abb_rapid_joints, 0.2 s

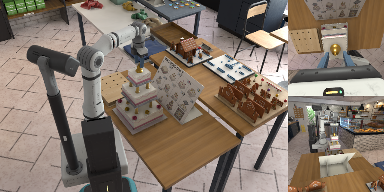R joints 49 -2 100 -1 82 22, 321 -302 426, 0 -1 -100, -95 -32 0, 45. Torso joints 495. Base. Camera -964 11 1330, 73 -19 -66, -25 -97 1
MoveAbsJ [48.9,-1.8,99.6,-0.5,81.6,22.4], vmax, fine, tool0;
g_MoveTo 45.5;
Set_torso [495.2];
Set_base [0.0,0.0,0.0];

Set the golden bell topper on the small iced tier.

MoveAbsJ [51.0,-3.5,97.6,-0.5,85.3,20.3], vmax, fine, tool0;
Set_base [-0.1,0.0,0.0];
